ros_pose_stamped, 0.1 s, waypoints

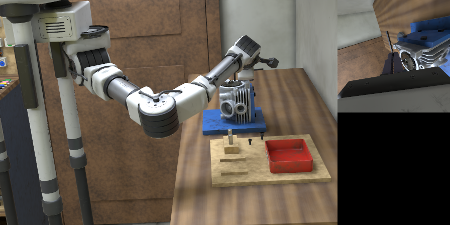R 690 184 182, -2 87 -50, 2 -50 -87, 4. Base. Camera 628 -1573 657, -10 94 -32, 99 8 -8
pose: {position: {x: 0.6897, y: 0.1840, z: 0.1821}, orientation: {x: -0.865, y: -0.014, z: 0.001, w: 0.502}}
gripper: {position: 0.0043}
base: {forward: 0.0000, left: 0.0000, turn_left: 0.000}

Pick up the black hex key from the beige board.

pose: {position: {x: 0.6899, y: 0.1841, z: 0.1809}, orientation: {x: -0.865, y: -0.016, z: -0.001, w: 0.502}}
gripper: {position: 0.0000}
base: {forward: -0.0005, left: -0.0002, turn_left: 0.000}
